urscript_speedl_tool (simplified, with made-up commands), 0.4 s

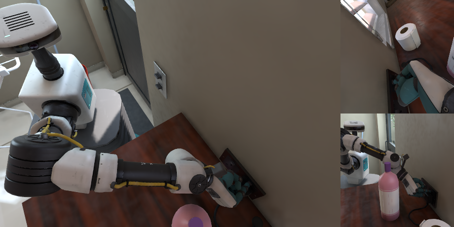R 220 604 114, 83 42 37, 22 37 -90, 0, tips 21 44 80, 16 52 126, 6 44 74, -10 40 66, -22 39 60. Camera 709, 0 86 51, 100 0 0

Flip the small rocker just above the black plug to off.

speedl(in_tool([0.014, -0.004, -0.008, 0.00, 0.00, 0.00]), a=5)
rq_move(255)
set_thumb([0.000, 0.000, 0.000])
set_index([0.000, 0.000, 0.000])
set_middle([0.000, 0.000, 0.000])
set_ring([0.000, 0.000, 0.000])
set_little([0.000, 0.000, 0.000])
